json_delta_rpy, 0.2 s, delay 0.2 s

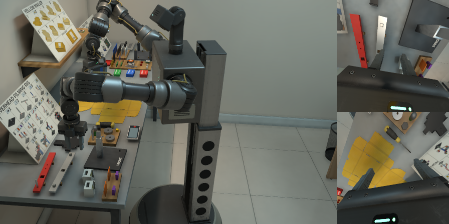R 420 -220 247, 0 0 -100, 78 62 0, 110. L 509 180 123, -1 -1 -100, -97 25 1, 46. Base. Camera 338 1418 1002, -16 -85 -50, -99 16 4

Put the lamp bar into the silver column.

{"left": {"position": {"x": 14.5, "y": 8.0, "z": -18.0}}}
